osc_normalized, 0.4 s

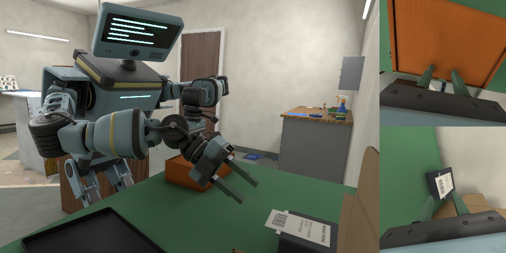R 781 -237 125, 85 15 -50, 50 4 87, 44. L 458 14 84, 0 0 -100, 5 -100 0, 44. Base. Camera 962 -710 358, -57 80 -20, 81 59 4

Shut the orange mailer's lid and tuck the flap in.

[0.213, 0.003, -0.186, 0.000, 0.000, 0.000, 0.19, 0.047, 0.297, 0.233, 0.000, 0.000, 0.000, 0.21, 0.000, 0.000, 0.000]
